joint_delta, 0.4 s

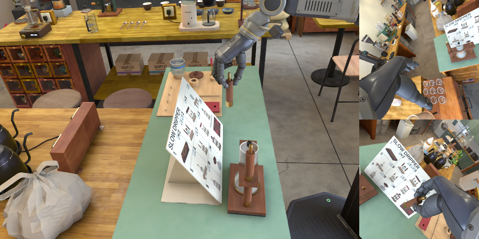R joints -70 87 85 97 -72 -61 -27, 537 -66 1162, 0 0 -100, 100 -7 0, 13, tips 15 32 124, 24 60 125, 7 60 125, -10 43 56, -22 42 50. L joints 92 94 -42 110 98 -98 22, 362 369 1349, 0 0 -100, -100 0 0, 96, tips 15 12 123, 21 -106 124, 4 -106 125, -13 -107 122, -28 -104 102. Torso joints 737. Base. Camera 827 661 1613, -14 -79 -60, -97 24 -8

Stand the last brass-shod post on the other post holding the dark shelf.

R437505475387417508655487t501517494i499492497m499492496r499500500l501500500 L499505503496503498501500 T496 B500500500
